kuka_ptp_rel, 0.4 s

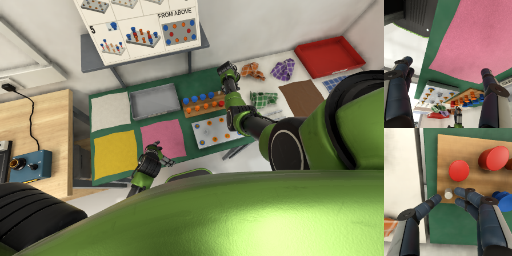R joints 13 27 51 -40 -66 -101, 616 -408 849, 0 0 -100, -19 98 0, 24, tips 0 -21 145, 12 20 146, -12 20 146. L joints -36 -35 119 -31 -50 -104, 300 82 883, 12 -32 -94, 94 35 0, 126, tips 0 75 145, 12 -74 147, -12 -74 147. Torso joints 750. Base. Head -15 69. Camera 87 -15 1730, 35 -9 -93, -26 -97 0

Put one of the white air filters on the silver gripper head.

R: PTP_REL {A1 -0.01, A2 0.65, A3 -2.55, A4 -0.58, A5 1.43, A6 1.38}
R: GRIP(27.8)
